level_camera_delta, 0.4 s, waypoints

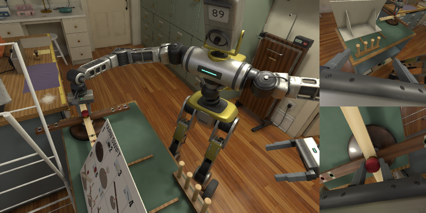R -346 665 744, 0 100 0, -95 0 -32, 34. L 382 498 363, -86 49 15, 22 7 97, 110. Base. Camera 783, 3 63 78, 100 -5 0

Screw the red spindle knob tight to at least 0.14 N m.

R500500500500604499492 L500500500 B500500500
